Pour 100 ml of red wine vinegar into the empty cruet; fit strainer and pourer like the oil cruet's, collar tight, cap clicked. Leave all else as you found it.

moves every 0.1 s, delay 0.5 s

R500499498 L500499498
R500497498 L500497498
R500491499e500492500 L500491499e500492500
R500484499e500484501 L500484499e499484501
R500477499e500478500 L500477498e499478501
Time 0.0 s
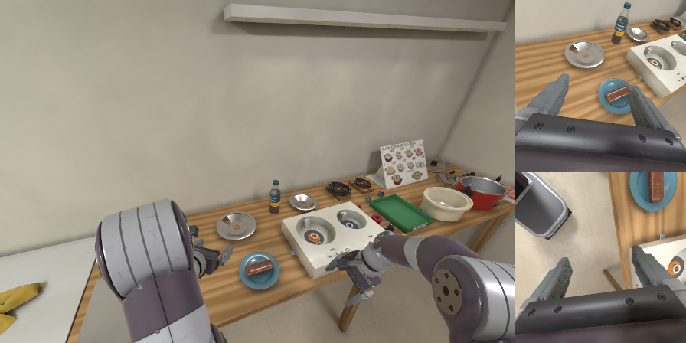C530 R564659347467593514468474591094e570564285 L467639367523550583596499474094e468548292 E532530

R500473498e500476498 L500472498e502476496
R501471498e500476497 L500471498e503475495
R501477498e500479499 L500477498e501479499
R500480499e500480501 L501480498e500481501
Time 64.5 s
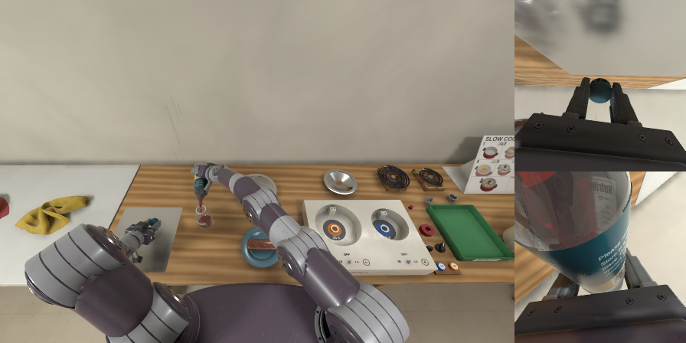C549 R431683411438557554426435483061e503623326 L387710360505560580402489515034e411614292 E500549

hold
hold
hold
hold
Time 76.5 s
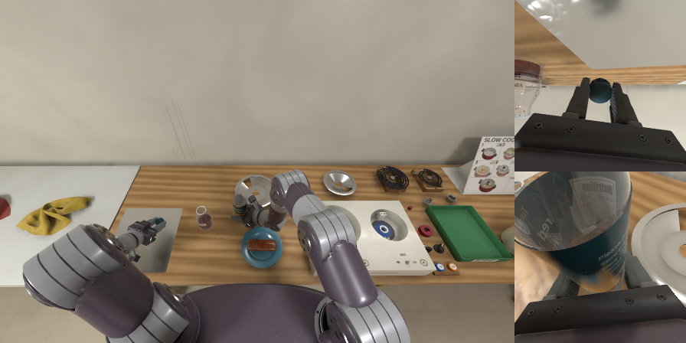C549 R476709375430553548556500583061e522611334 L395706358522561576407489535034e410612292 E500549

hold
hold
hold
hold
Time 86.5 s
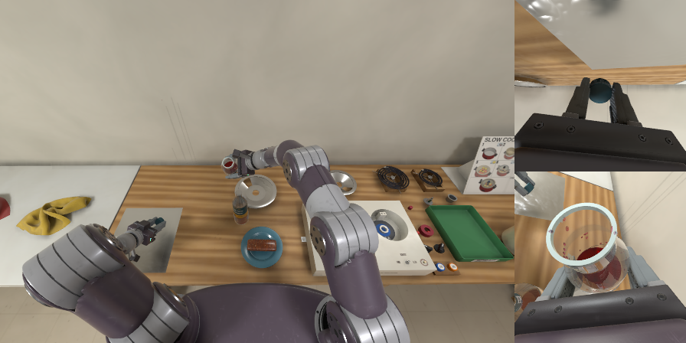C549 R471662402423557529491446584073e529588331 L395706358522561576407489535034e410611292 E500549

R498503489514490495500
R498504489514490496500
R498504489514489496500
R498504489513489495500
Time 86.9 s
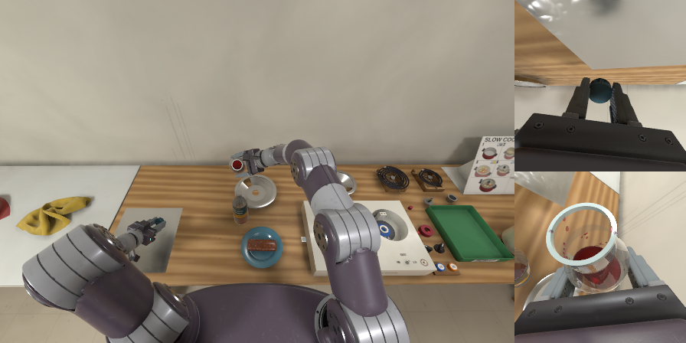C549 R475664402423558527474433569073e532589332 L395706358522561576407489535034e410611292 E500549

R498503490512491495500
R499502491511492496500
R499500492509493497500
R500500493507494498500
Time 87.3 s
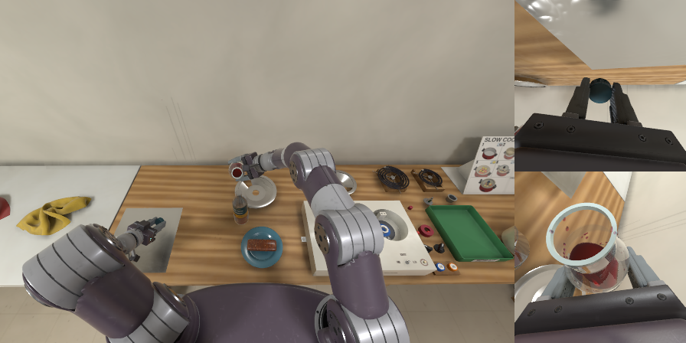C549 R474666399423557527460423549073e531589331 L395706358522561576407489535034e410611292 E500549

R500499496505496499500
R501499497503498499500
hold
hold
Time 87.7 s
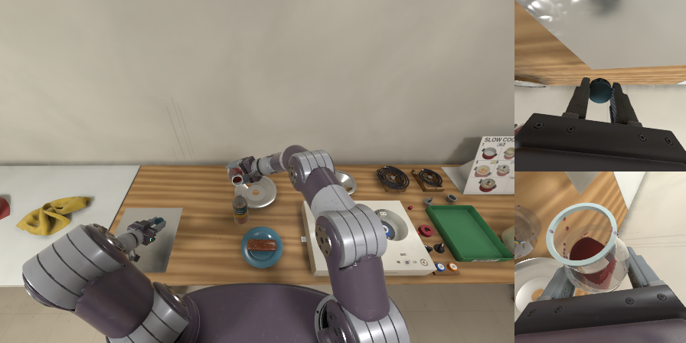C549 R473668395423558527450419531073e530588329 L395706358522561576407489535034e410611292 E500549

hold
hold
R498498499503497500500
R496497498507495499500
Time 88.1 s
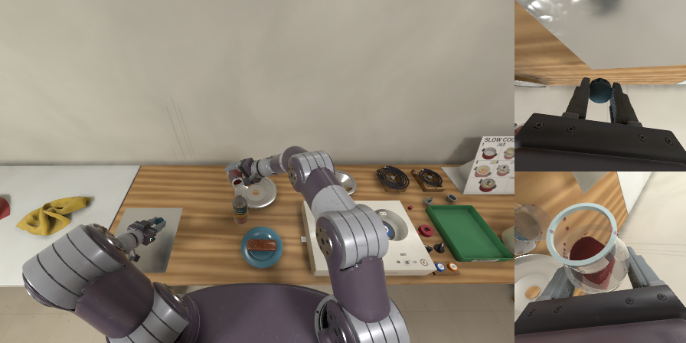C549 R472668394423558527447418524073e530588328 L395706358522561576407489535034e410611292 E500549

R496497498509494498500
R497496498509494498500
R498497498508494497500
R498497498508494497500
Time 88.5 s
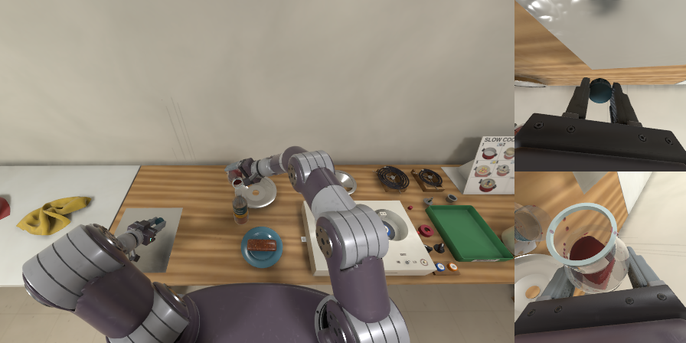C549 R472668394423558526447418522073e530589329 L395706358522561576407489535034e410611292 E500549

R498498498508494497500
R499497498508494498500
R499497497507495498500
R499497497506496498500
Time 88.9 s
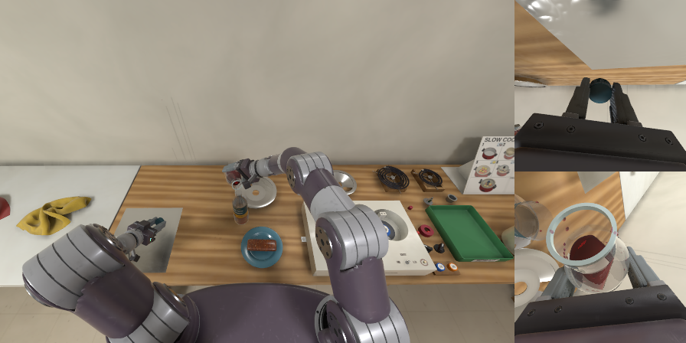C549 R470667394422557527443418507073e529589328 L395706358522561576407489535034e410611292 E500549

R499498497505496498500
R500499498504497499500
R500499498502498500500
R501498498502499500500
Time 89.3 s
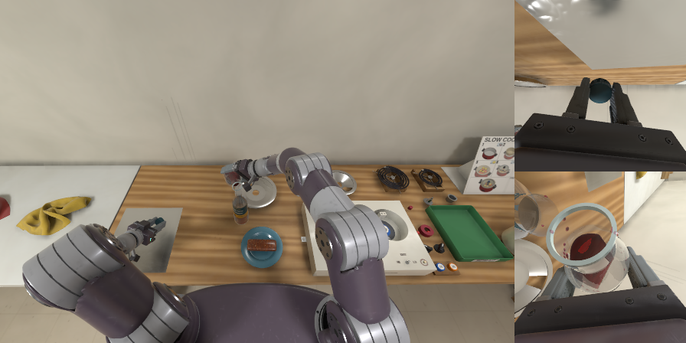C549 R469667394422557527440421493073e529589327 L395706358522561576407489535034e410611292 E500549

hold
hold
hold
R501498499
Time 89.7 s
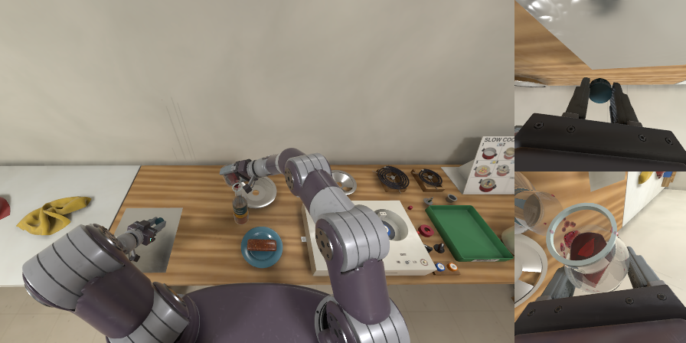C549 R468667393422557527439422486073e528589327 L395706358522561576407489535034e410611292 E500549

hold
R501498499
hold
hold
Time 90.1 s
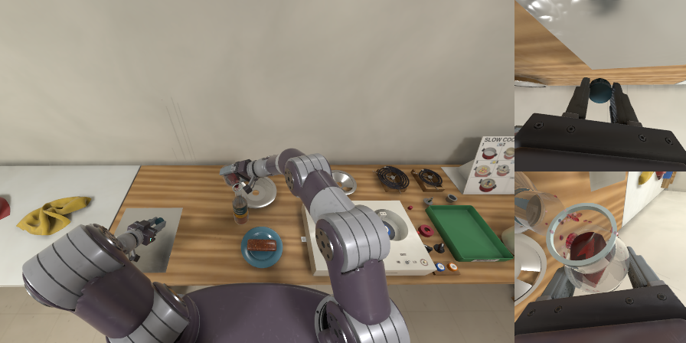C549 R468667393422557527438423485073e528589327 L395706358522561576407489535034e410611292 E500549

hold
hold
hold
hold
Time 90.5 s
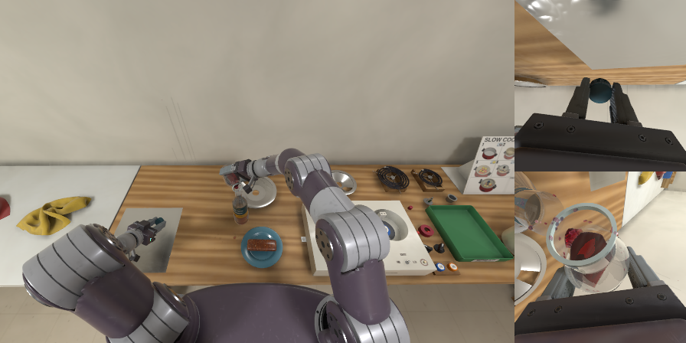C549 R468667393422557527438423485073e528589327 L395706358522561576407489535034e410611292 E500549

hold
hold
hold
hold
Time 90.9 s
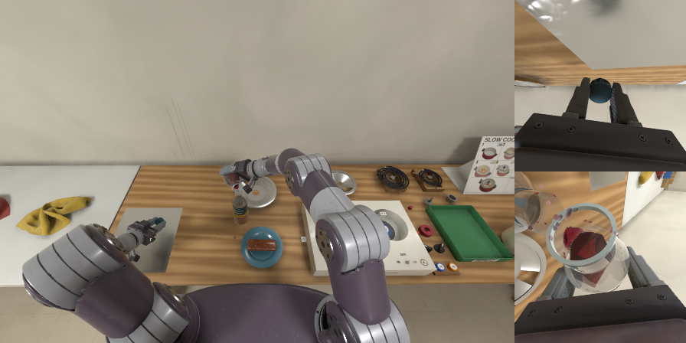C549 R468667393422557527438423485073e528589327 L395706358522561576407489535034e410611292 E500549

hold
hold
hold
hold
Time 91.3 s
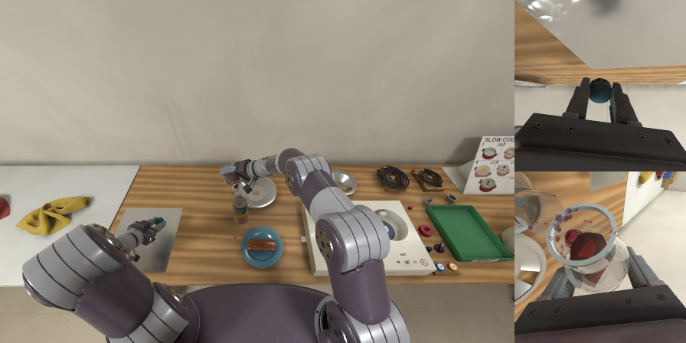C549 R468667393422557527438423485073e528589327 L395706358522561576407489535034e410611292 E500549

hold
hold
hold
hold
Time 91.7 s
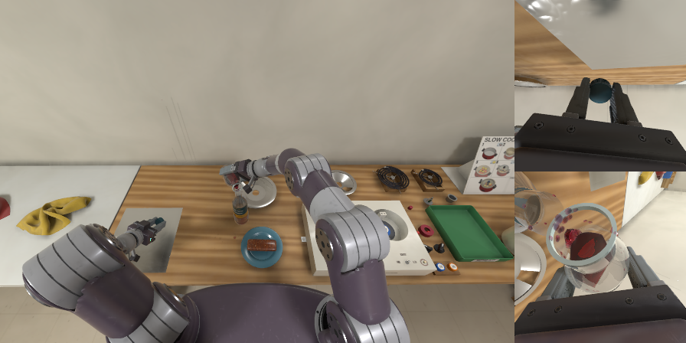C549 R468667393422557527438423485073e528589327 L395706358522561576407489535034e410611292 E500549

hold
hold
hold
hold
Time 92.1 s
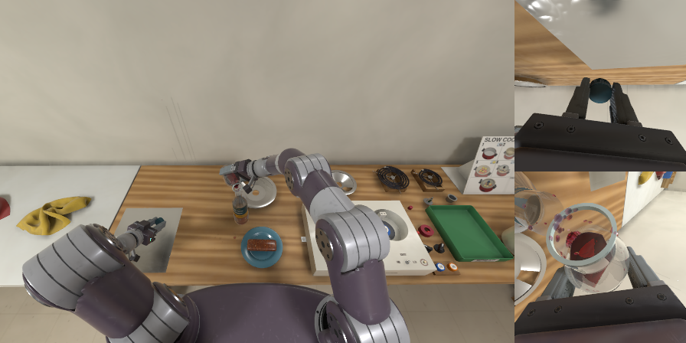C549 R468667393422557527438423485073e528589327 L395706358522561576407489535034e410611292 E500549

hold
hold
hold
hold
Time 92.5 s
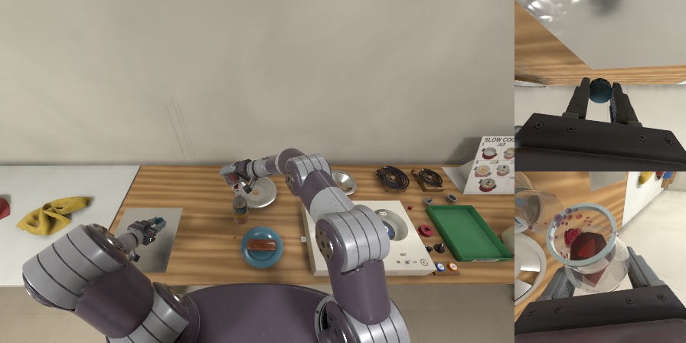C549 R468667393422557527438423485073e528589327 L395706358522561576407489535034e410611292 E500549

R501498500500499499500
R500498501
hold
hold
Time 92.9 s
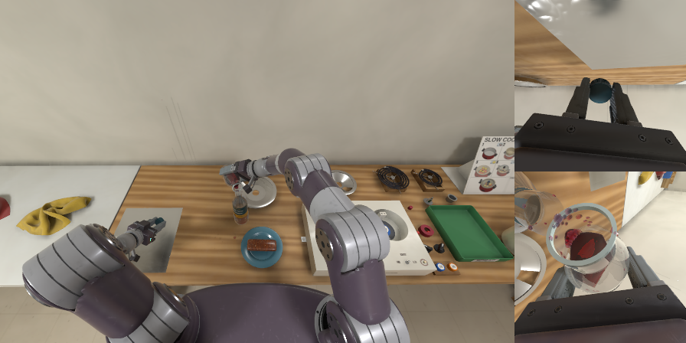C549 R468667393422557527438423485073e528589327 L395706358522561576407489535034e410611292 E500549

R501497498501500500500
R501497498501499500500
R501498498501499500500
hold
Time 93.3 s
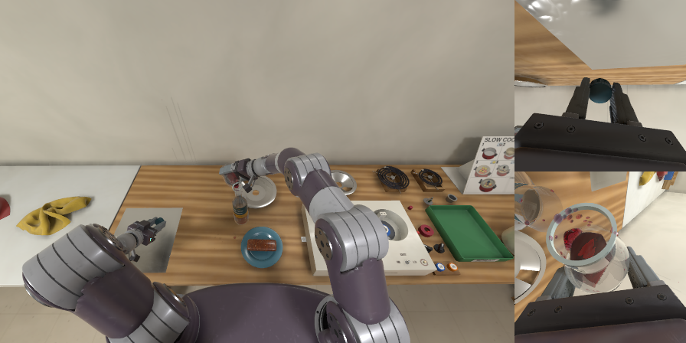C549 R468667394423558526438423485073e528589327 L395706358522561576407489535034e410611292 E500549

hold
hold
hold
hold
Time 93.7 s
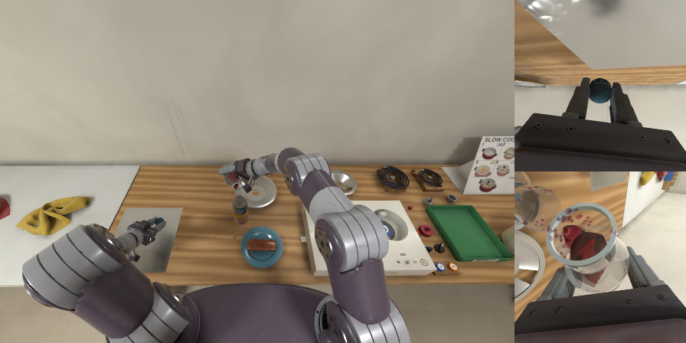C549 R468667394422557526438424483073e528589327 L395706358522561576407489535034e410611292 E500549

hold
R501497498
hold
hold
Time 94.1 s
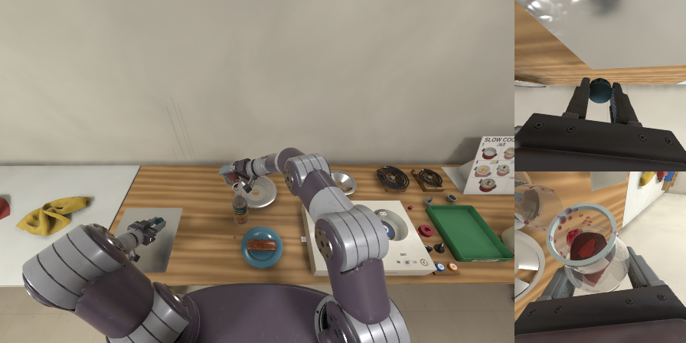C549 R468667394422557526438424483073e528589327 L395706358522561576407489535034e410611292 E500549

R502499498
hold
R502498499501500500500
R501498499
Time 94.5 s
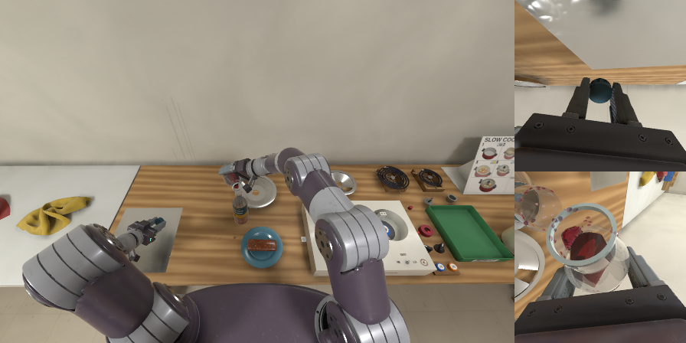C549 R468666394422557526438424483073e528589327 L395706358522561576407489535034e410611292 E500549

hold
hold
hold
hold
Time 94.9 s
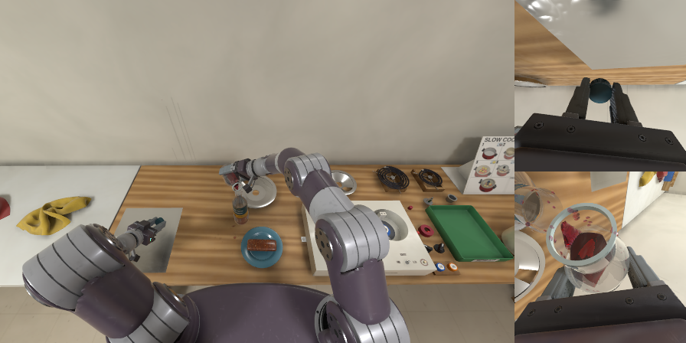C549 R468666393422557527438424483073e528589327 L395706358522561576407489535034e410611292 E500549

hold
hold
hold
hold
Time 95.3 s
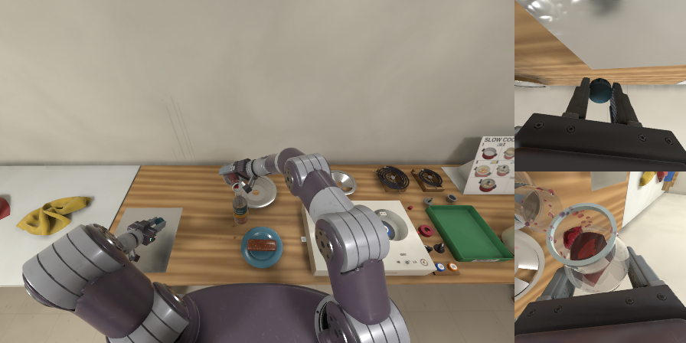C549 R468666393423557527438424482073e528589327 L395706358522561576407489535034e410611292 E500549

hold
hold
hold
hold
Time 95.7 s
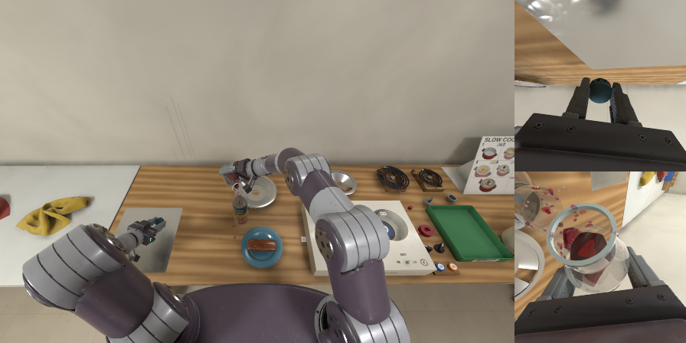C549 R468666393423557527438424482073e528589327 L395706358522561576407489535034e410611292 E500549

R502499499501500499500
hold
R501498498501499500500
R501497498
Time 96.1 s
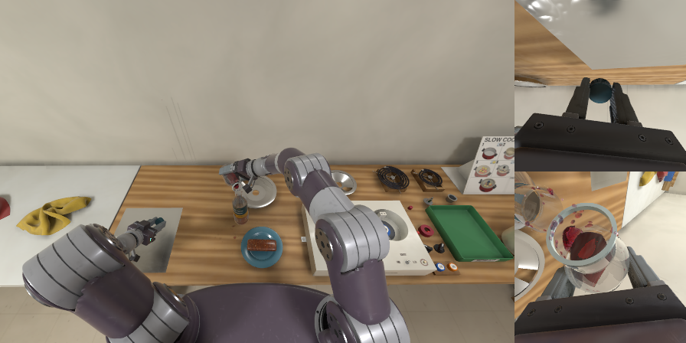C549 R468666393423557527438424482073e528589327 L395706358522561576407489535034e410611292 E500549

hold
hold
hold
hold
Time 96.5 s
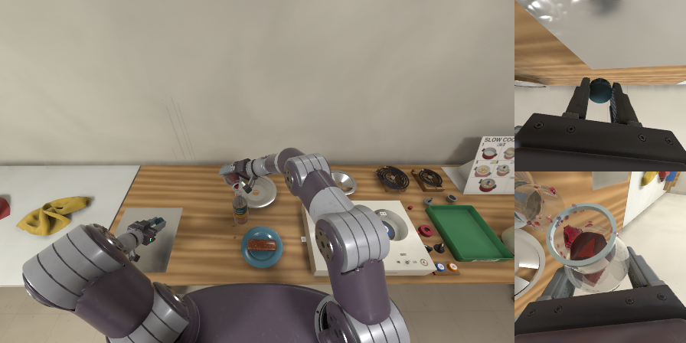C549 R468667393423558527437425481073e528589326 L395706358522561576407489535034e410611292 E500549

hold
hold
hold
hold
